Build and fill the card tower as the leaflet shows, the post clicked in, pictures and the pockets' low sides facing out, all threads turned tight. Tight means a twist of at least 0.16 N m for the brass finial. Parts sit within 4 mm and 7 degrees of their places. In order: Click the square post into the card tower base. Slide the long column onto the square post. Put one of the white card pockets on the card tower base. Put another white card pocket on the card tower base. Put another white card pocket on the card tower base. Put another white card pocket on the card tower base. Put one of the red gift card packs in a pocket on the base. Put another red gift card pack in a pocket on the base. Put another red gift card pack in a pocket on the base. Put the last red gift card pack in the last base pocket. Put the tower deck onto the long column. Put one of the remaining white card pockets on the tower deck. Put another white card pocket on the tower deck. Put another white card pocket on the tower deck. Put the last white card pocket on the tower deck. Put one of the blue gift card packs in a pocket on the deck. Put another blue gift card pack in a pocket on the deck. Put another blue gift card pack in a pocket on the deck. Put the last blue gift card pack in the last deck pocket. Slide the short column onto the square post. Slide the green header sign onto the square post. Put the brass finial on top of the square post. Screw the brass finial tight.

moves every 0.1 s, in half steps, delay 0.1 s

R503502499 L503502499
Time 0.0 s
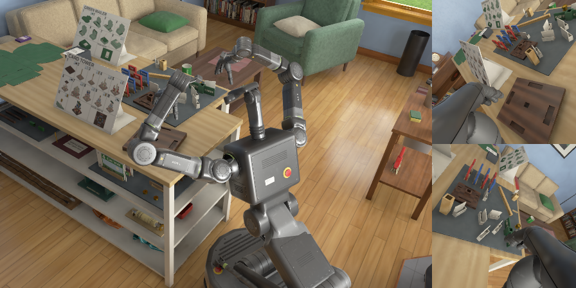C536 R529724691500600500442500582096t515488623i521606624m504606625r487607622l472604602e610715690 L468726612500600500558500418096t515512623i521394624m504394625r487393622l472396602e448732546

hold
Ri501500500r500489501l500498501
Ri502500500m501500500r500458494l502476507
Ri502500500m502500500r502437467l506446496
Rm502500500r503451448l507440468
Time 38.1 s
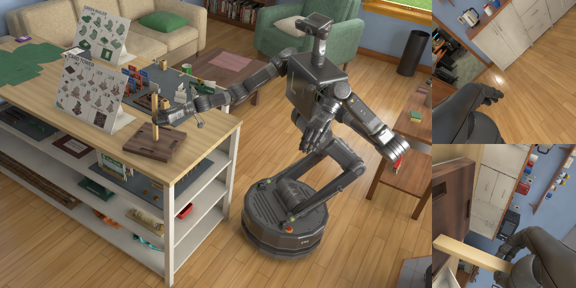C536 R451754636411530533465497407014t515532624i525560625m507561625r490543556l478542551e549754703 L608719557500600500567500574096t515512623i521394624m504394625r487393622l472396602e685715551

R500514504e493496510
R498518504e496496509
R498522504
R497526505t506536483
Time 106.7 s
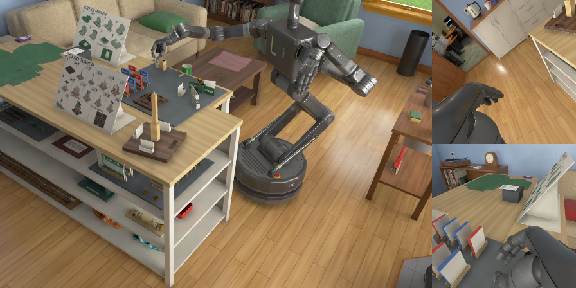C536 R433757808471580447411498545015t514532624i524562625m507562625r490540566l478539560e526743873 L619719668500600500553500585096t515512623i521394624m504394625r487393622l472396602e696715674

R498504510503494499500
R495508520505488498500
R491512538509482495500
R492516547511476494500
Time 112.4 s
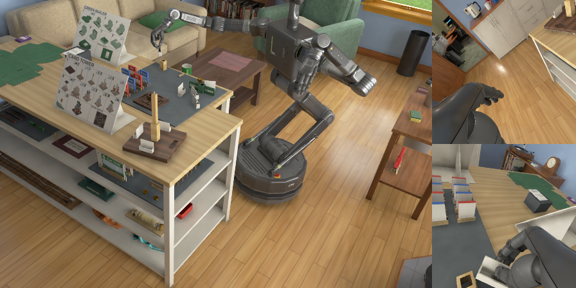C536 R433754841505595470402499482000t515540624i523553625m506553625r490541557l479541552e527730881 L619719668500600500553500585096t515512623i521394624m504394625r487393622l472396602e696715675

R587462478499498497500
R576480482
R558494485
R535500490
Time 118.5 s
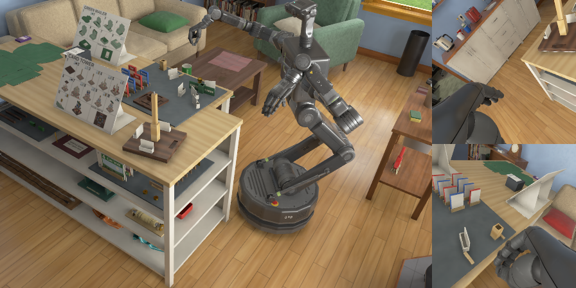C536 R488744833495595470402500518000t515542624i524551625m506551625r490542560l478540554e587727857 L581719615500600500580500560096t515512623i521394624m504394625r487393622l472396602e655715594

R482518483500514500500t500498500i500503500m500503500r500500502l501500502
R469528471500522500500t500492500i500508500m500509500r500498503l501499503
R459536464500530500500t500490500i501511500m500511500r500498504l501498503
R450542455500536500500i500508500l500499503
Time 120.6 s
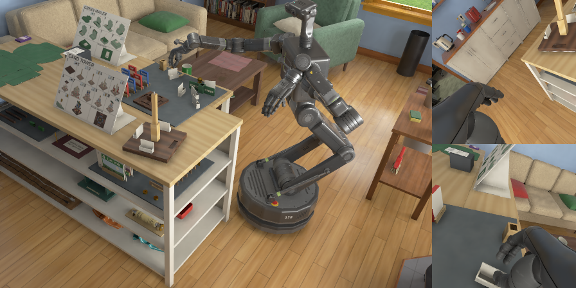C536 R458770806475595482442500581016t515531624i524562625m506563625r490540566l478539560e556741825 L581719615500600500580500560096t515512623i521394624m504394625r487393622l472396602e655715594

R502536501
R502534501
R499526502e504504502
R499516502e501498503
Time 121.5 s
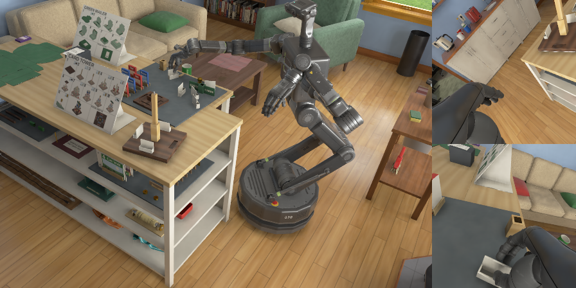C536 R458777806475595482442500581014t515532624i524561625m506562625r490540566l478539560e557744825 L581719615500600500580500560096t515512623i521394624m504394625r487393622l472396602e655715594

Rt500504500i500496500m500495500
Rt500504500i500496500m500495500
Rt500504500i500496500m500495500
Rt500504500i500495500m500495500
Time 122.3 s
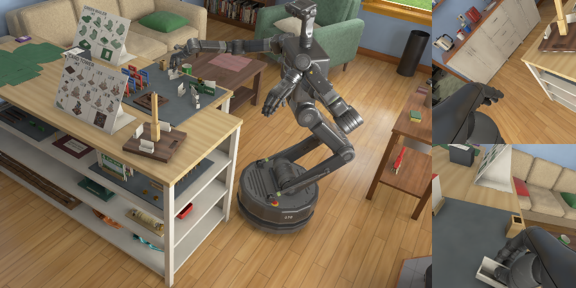C536 R458777806475595482442500581000t515538625i524553626m507553625r490540566l478539560e557744825 L581719615500600500580500560096t515512623i521394624m504394625r487393622l472396602e655715594

Rt501511496r500500497l501500497
Ri499494498r500500497
Rm500494498r500500497l501500497
Rr500500497
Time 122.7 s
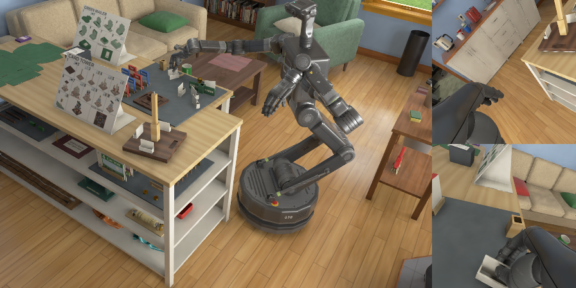C536 R458777806475595482442500581000t515540624i523554625m506553625r490540562l479539557e557744825 L581719615500600500580500560096t515512623i521394624m504394625r487393622l472396602e655715594

hold
Rr500500497l500500498
hold
hold
R500488500r500501498l500501498
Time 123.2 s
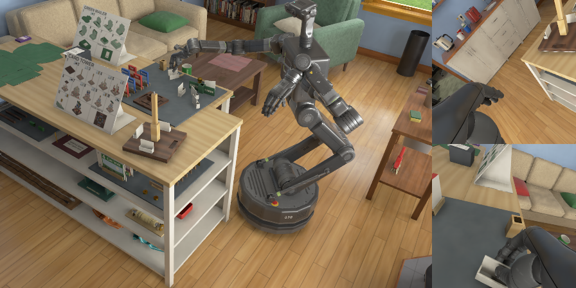C536 R458777806475595482442500581000t515539624i524553625m506553626r491540559l479539553e557744825 L581719615500600500580500560096t515512623i521394624m504394625r487393622l472396602e655715594

R500470500
R500446500
R502430501r499502499l500501499
R502412501
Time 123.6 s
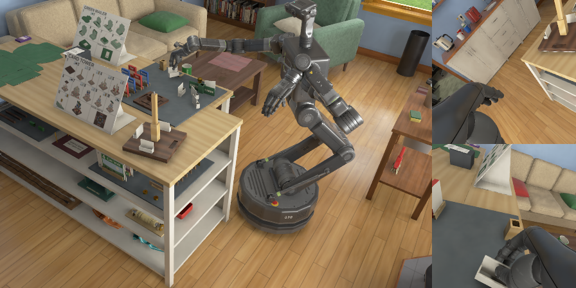C536 R458772806475595482442500581000t515539624i524553625m506553626r491541557l479540552e556742826 L581719615500600500580500560096t515512623i521394624m504394625r487393622l472396602e655715594

R500404500
R500408500
R500422500e486458496
R502442501
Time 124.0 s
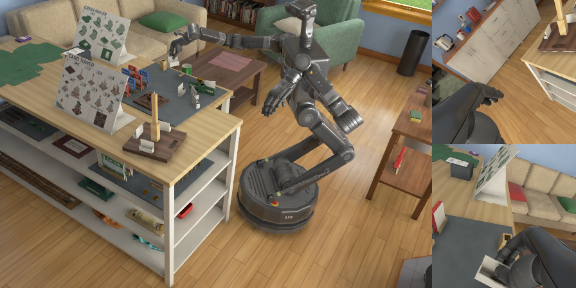C536 R458753806475595482442500581000t515539624i524553625m506553626r490542556l478541551e553734825 L581719615500600500580500560096t515512623i521394624m504394625r487393622l472396602e655715594

R501458503
R500480500
hold
hold
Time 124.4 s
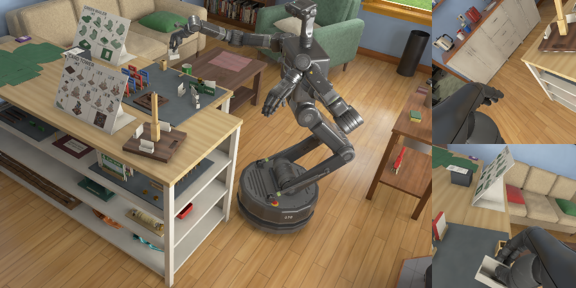C536 R458744806475595482442500581000t515539624i524553625m506553626r490542556l478541551e552729824 L581719615500600500580500560096t515512623i521394624m504394625r487393622l472396602e655715594

hold
B500500503
B500500510
B500500522
B500500534
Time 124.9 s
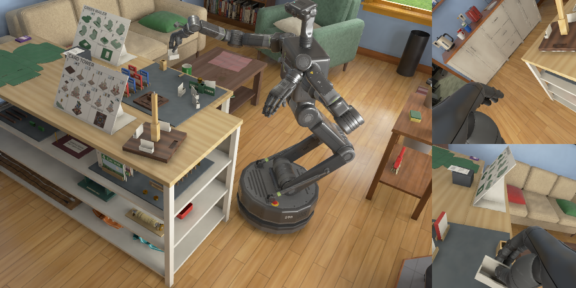C536 R457744805475595482441500581000t515539624i524553625m506553626r490542556l478541551e551729823 L582719615500600500579500561096t515512623i521394624m504394625r487393622l472396602e656715594

B500500546
B500500556
B500500564
B500499571
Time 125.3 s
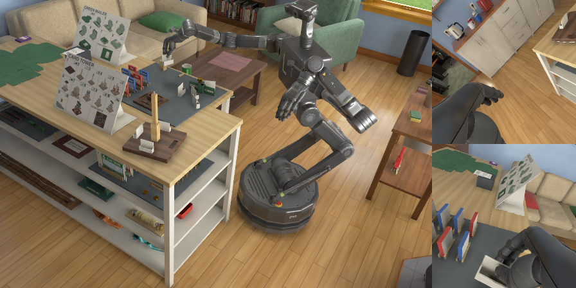C536 R449744782478595479431500573000t515539624i524553625m506553626r490542556l478541551e540729812 L596719609500600500571500570096t515512623i521394624m504394625r487393622l472396602e672715597

B500499576
B500499580
B500500582
B500500581
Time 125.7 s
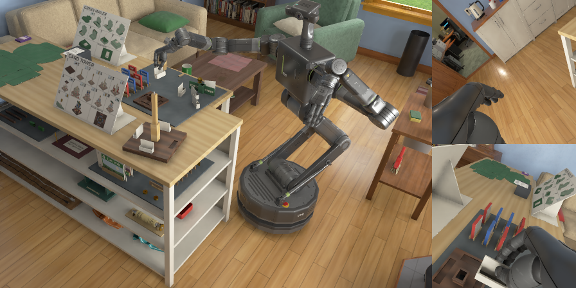C536 R442744741483595475417500556000t515539624i524553625m506553626r490542556l478541551e524729789 L623719603500600500555500584096t515512623i521394624m504394625r487393622l472396602e700715608

B500500579
B500500576
B500500570
B499500563
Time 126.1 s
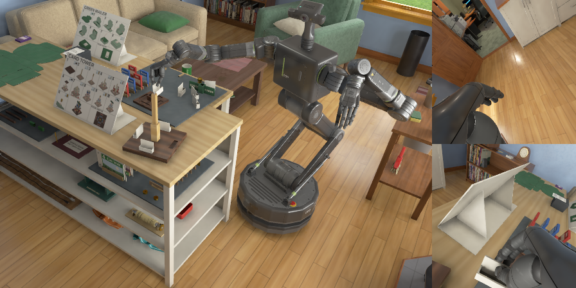C536 R445744695489595471407500536000t515539624i524553625m506553626r490542556l478541551e514729762 L653719603500600500534500594096t515512623i521394624m504394625r487393622l472396602e726715626

B499500554
B500500544
B500499533
B500499522
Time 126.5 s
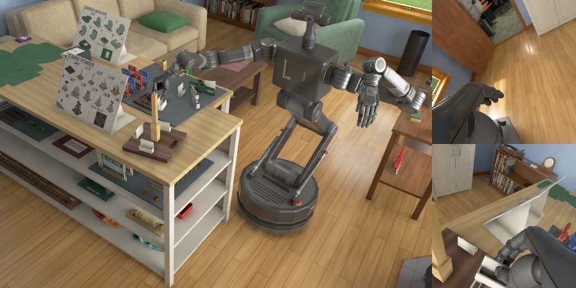C536 R453744665494595470402500520000t515539624i524553625m506553626r490542556l478541551e510729742 L673719608500600500518500598096t515512623i521394624m504394625r487393622l472396602e742715642

B500500510
hold
Rt500509497m499494496r500501500l500501500
hold
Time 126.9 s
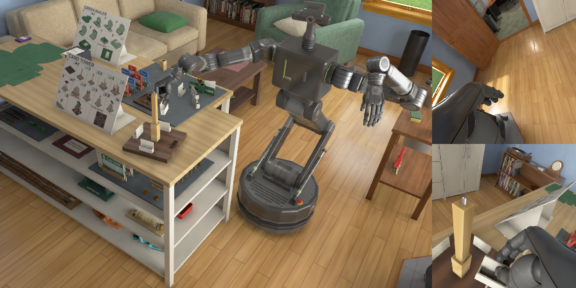C536 R456744658495595470401500516000t515539624i524553625m506553626r490542556l478541551e510729737 L678719609500600500514500599096t515512623i521394624m504394625r487393622l472396602e745715646

hold
R508512488502502505500
R518524471505504509500
R532542449509506515500
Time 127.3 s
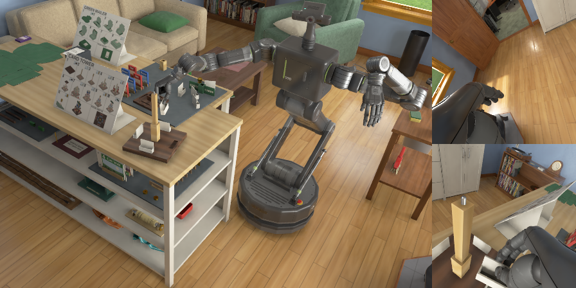C536 R456744658494595470401499517000t515539624i524553625m506552625r490543556l478542551e510730737 L678719609500600500515500599096t515512623i521394624m504394625r487393622l472396602e745715646

R540554432511510520500
R548566419515512525500
R551568413516512527500
R548566419515512525500
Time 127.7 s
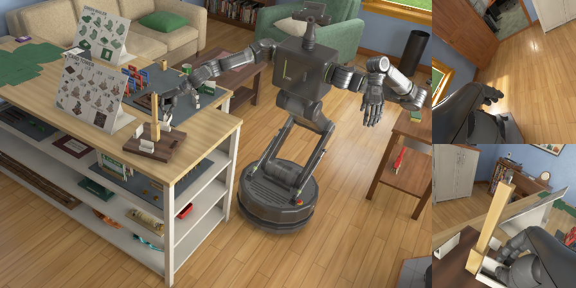C536 R463754645480596478404485522000t515539624i524553625m506552625r490543556l478542551e515734725 L678719609500600500515500599096t515512623i521394624m504394625r487393622l472396602e745715646

R544560428514512522500
R534546445510510518500
R525532461508506512500m500495498
R510516483
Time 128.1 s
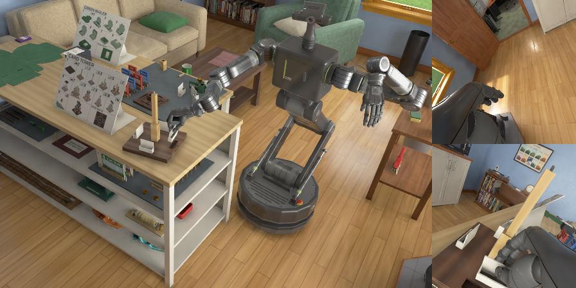C536 R471766631465593489409469527000t515539624i524553625m506552625r490543556l478542551e527736707 L678719609500600500515500599096t515512623i521394624m504394625r487393622l472396602e745715646

R503506495501500503500
hold
R499502502
hold
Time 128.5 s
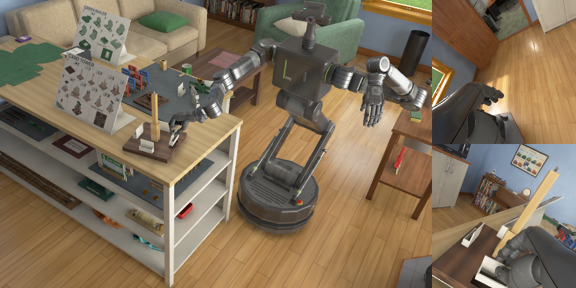C536 R472767629462592491410465528000t515539624i524553625m506552625r490543556l478542551e530737704 L678719609500600500515500599096t515512623i521394624m504394625r487393622l472396602e745715646

R499508502
R499518502
R499524502
R500520500
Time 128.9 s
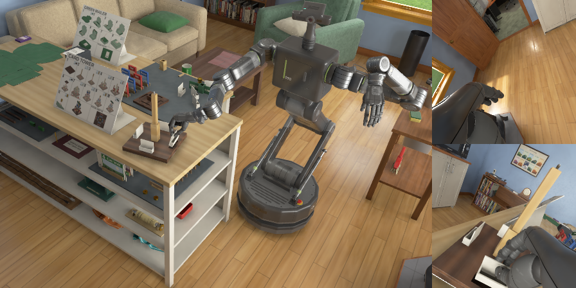C536 R472769629462592491410465528000t515539624i524553625m506552625r490543556l478542551e530737704 L678719609500600500515500599096t515512623i521394624m504394625r487393622l472396602e745715646

hold
R502504496
R503502495
R503502493
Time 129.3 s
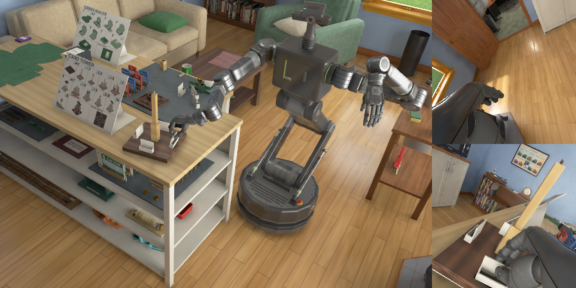C536 R473771628462592491410465528000t515539624i524553625m506552625r490543556l478542551e531738704 L678719609500600500515500599096t515512623i521394624m504394625r487393622l472396602e745715646

R499502497495502496500e498490499
R493502506488502488500
R486506511482502481500
R485508513481502478500
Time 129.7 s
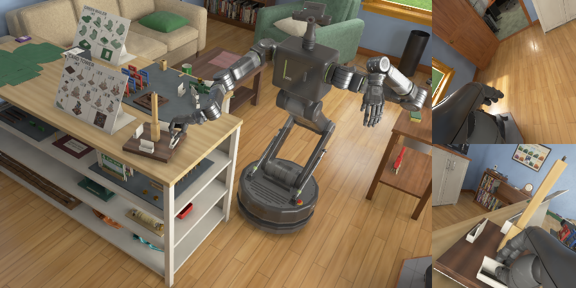C536 R472771628466593487409471530000t515539624i524553625m506552625r490543556l478542551e530737703 L678719609500600500515500599096t515512623i521394624m504394625r487393622l472396602e745715646

R485508513482502476500
R487510514482500476500
R487510514486500483500
R493510510491500491500
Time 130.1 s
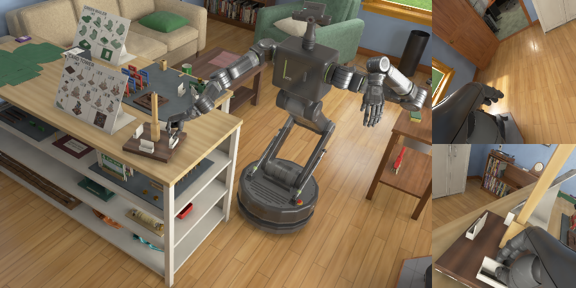C536 R470773630481595476406490533000t515539624i524553625m506552625r490543556l478542551e526738708 L678719609500600500515500599096t515512623i521394624m504394625r487393622l472396602e745715646

R497506505
hold
hold
hold
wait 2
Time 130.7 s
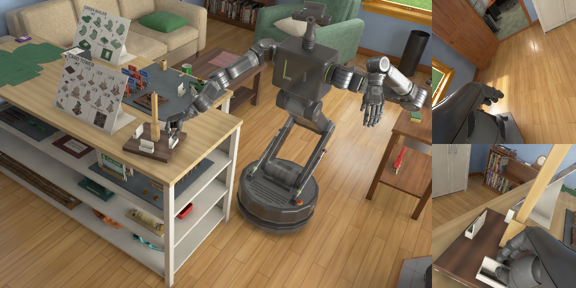C536 R470774630483595473406493533000t515539624i524553625m506552625r490543556l478542551e525739711 L678719609500600500515500599096t515512623i521394624m504394625r487393622l472396602e745715646

R499504502t501510497i498494497
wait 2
Rt501505499i500497499m500498499
Rt500500499i501500500m500500501
Rt500499500i500501500m500501500
Rt500498500i500502500m500502500
R499502502t500498500i500502500m500502499
Rt500497500i500503500m500503500
Rt500496500i500506500m500507500r500498503l501498502
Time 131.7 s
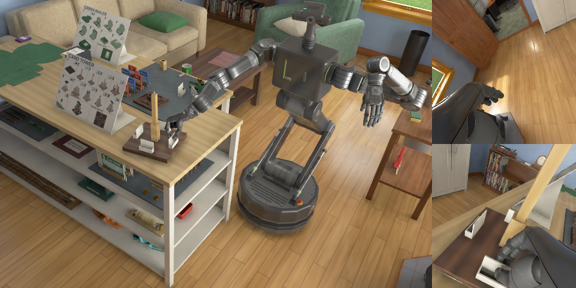C536 R470774631483595473406492533003t515536624i524555625m506555625r490543556l478542551e525739711 L678719609500600500515500599096t515512623i521394624m504394625r487393622l472396602e745715646

Rr500497504l500499503
Rr500498506l501498505
Rl500499503
R500492504
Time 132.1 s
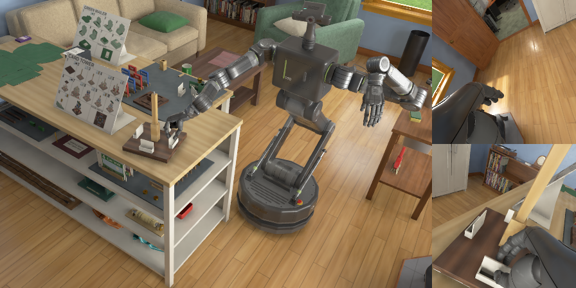C536 R470774631483595473406492533013t515533624i524561625m506561625r490540560l478541554e525739711 L678719609500600500515500599096t515512623i521394624m504394625r487393622l472396602e745715646

R503478508r500500502l500500502
R505460522503498499500r500500502
R504448539505494498500r500500502
R497446565509486495500t500494500i500506500m500505500r500500502l500500502
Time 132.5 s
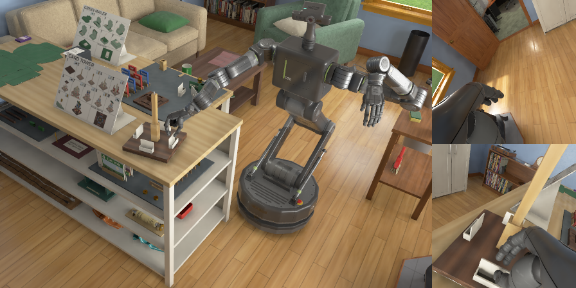C536 R470770632483595474406492533014t515533624i524561625m506561625r490540564l478540557e523738712 L678719609500600500515500599096t515512623i521394624m504394625r487393622l472396602e745715646

R486456588514480493500e451488583
R478470605519476493500
R476480610520474494500l501499501
R476488610522472495500m500501500
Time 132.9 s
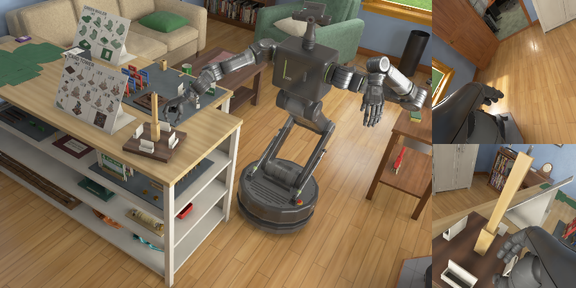C536 R468760648489597480403493521024t515527624i524567625m506566625r490540566l478540559e515737727 L678719609500600500515500599096t515512623i521394624m504394625r487393622l472396602e745715646

R473492611522470495500
R469498611521470497500
R466500608523470497500
R461500605522470499500e491478592
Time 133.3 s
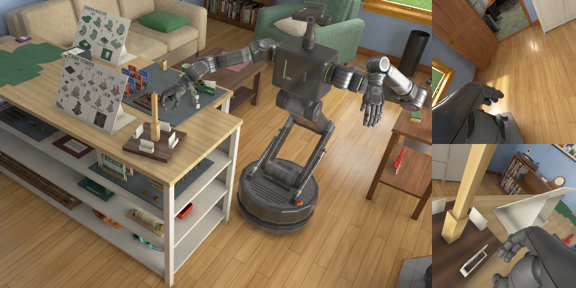C536 R463758670494600493400494500025t515527624i524567625m506567625r490540566l479539560e509736747 L678719609500600500515500599096t515512623i521394624m504394625r487393622l472396602e745715646

R458500602522470499500e495474588
R452500599522470501500e498474581
R448502593523470502500
R439502591524470505500
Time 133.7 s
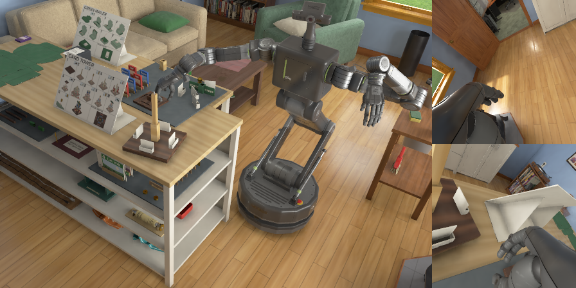C536 R455758691494600507402496479025t515527624i524567625m506567625r490540566l479539560e508731765 L678719609500600500515500599096t515512623i521394624m504394625r487393622l472396602e745715646

R434502586523470506500
R428502584521470507500
R423500581521470507500
R418500577520470509500
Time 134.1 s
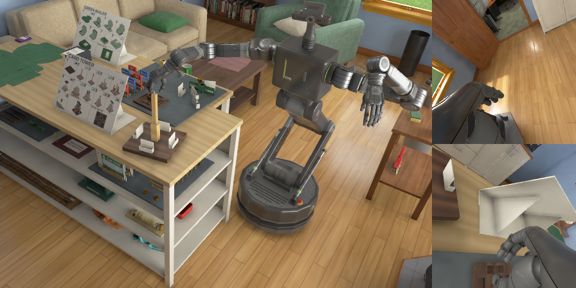C536 R442758709487597521409497459025t515527624i524567625m506567625r490540566l479539560e509728776 L678719609500600500515500599096t515512623i521394624m504394625r487393622l472396602e745715646

R415500571519470511500
R414502568518470513500
R410502567520470514500
R410504567520470514500
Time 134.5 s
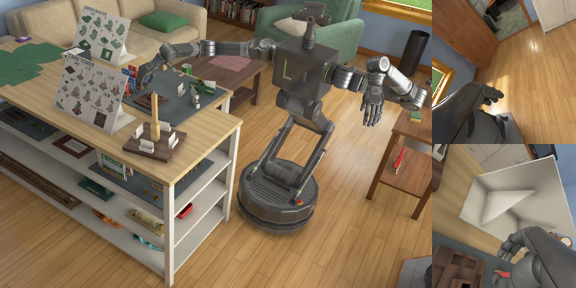C536 R425757724476592530419498441025t515527624i524567625m506567625r490540566l479539560e509726779 L678719609500600500515500599096t515512623i521394624m504394625r487393622l472396602e745715646

R409506564517470515500
R414508562516472514500
R422510554514474513500
R441514541510478511500
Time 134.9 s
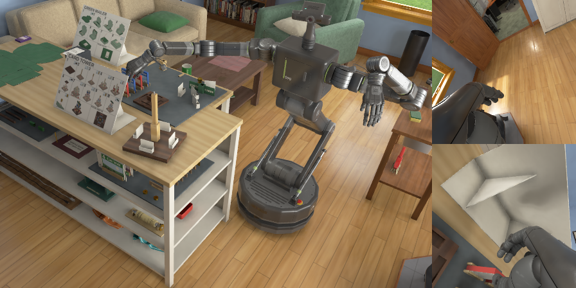C536 R406758737462586535433500426025t515527624i524567625m506567625r490540566l479539560e508726774 L678719609500600500515500599096t515512623i521394624m504394625r487393622l472396602e745715646

R461520526507486510500
R479520512504492506500
hold
R498504499
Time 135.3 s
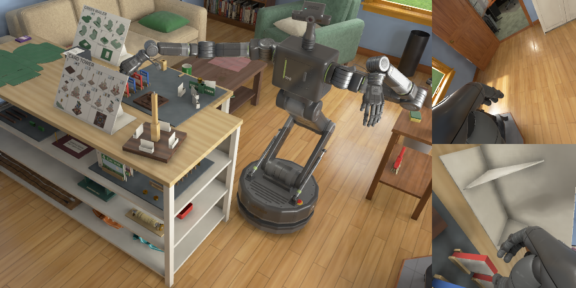C536 R397761744453581534441500419025t515527624i524567625m506567625r490540566l479539560e507724766 L678719609500600500515500599096t515512623i521394624m504394625r487393622l472396602e745715646

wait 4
R501500498
hold
hold
R501502498
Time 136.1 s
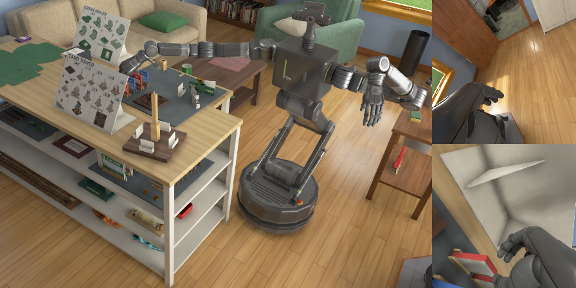C536 R397761743453581534441500419025t515527624i524567625m506567625r490540566l479539560e507724765 L678719609500600500515500599096t515512623i521394624m504394625r487393622l472396602e745715646

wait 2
R500510500
R500520500
R500532500
R499536497
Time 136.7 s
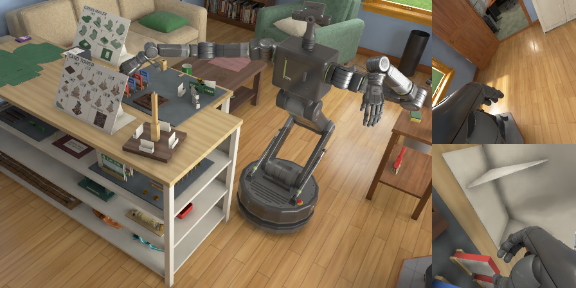C536 R397763743453581534441500419025t515527624i524567625m506567625r490540566l479539560e507725765 L678719609500600500515500599096t515512623i521394624m504394625r487393622l472396602e745715646

R501534498
R501526498
R500516500
hold
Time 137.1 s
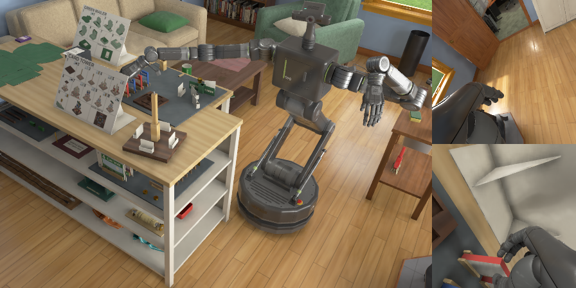C536 R397769743453581534441500419025t515527624i524567625m506567625r490540566l479539560e507727764 L678719609500600500515500599096t515512623i521394624m504394625r487393622l472396602e745715646

hold
Rt500502500i500498500m500497500
Rt500504500i500496500m500495500
Rt500504500m500495500
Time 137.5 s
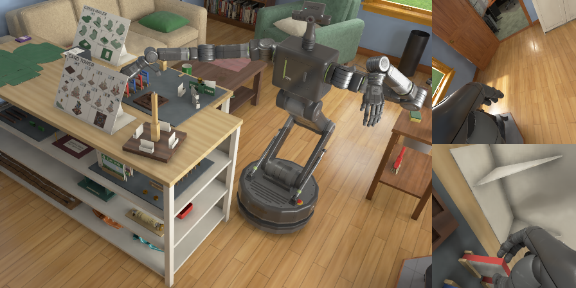C536 R397769743453581534441500419023t515528624i524566625m506565625r490540566l479539560e507728763 L678719609500600500515500599096t515512623i521394624m504394625r487393622l472396602e745715646

Rt500504500i500496500m500495500
Rt500504500i500496500m500495500
Ri500496500m500495500
Rt500504500i500496500m500495500
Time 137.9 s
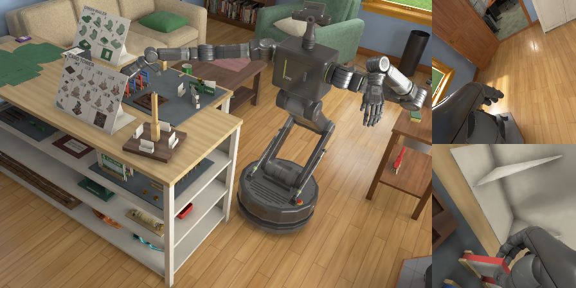C536 R397769743453581534441500419012t515533624i524561625m506559626r490540566l479539560e507727763 L678719609500600500515500599096t515512623i521394624m504394625r487393622l472396602e745715646

Rt500499500i500496500m500499499
Ri500496500m500500499
Ri500495500
Rt501506499i500500499m500497500
